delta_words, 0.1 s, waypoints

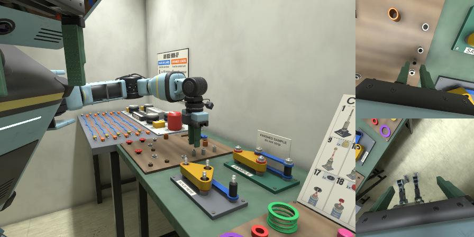R -139 7 226, 0 100 0, -10 0 -100, 110. L 60 263 763, 0 100 0, 48 0 -88, 27. Base. Camera 317, 0 22 98, 100 1 0

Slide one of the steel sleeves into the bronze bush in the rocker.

R right 0 L down 21 tipaway 0 B500500500
